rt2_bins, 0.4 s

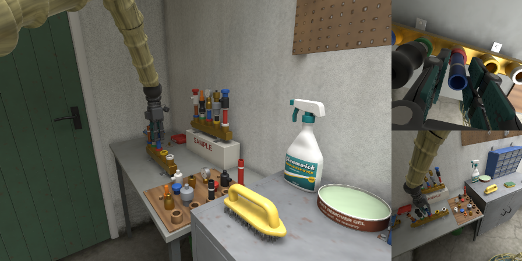R 879 -90 151, 0 0 -100, -68 -73 0, 28. Camera 15 -543 449, 92 27 -28, 27 -96 -4

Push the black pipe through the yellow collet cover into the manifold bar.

0 128 128 137 128 128 128 190
